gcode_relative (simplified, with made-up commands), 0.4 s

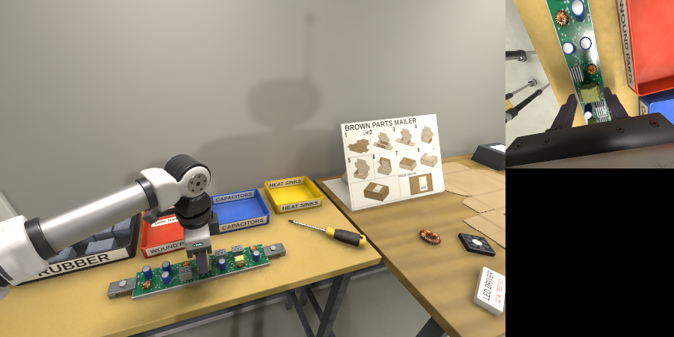R 609 24 901, 0 0 -100, 100 6 0, 49. Base. Camera 258 -19 1338, 84 -18 -51, -21 -98 0

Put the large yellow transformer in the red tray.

G91 G1 X-0.1 Y-0.7 Z-12.6 A0.0 B0.0 C0.0 S26.3
